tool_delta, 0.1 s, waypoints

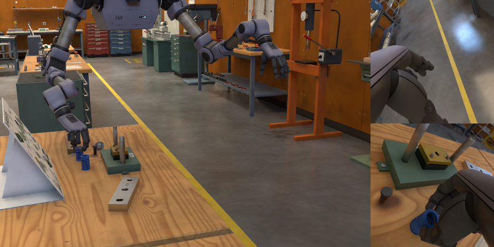R -422 521 1686, 0 100 0, 84 0 -54, 27, tips 15 24 124, 22 66 125, 5 66 125, -11 40 65, -27 38 59. L 364 279 1941, 0 100 0, -48 0 88, 96, tips 15 12 123, 26 -105 124, 5 -106 125, -16 -106 122, -40 -102 103. Base. Camera 571, 0 25 97, 100 1 0

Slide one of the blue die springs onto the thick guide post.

R500500488500500501484t501517496i499491498m500493497r500500496l500500497 L500500500 B500500500
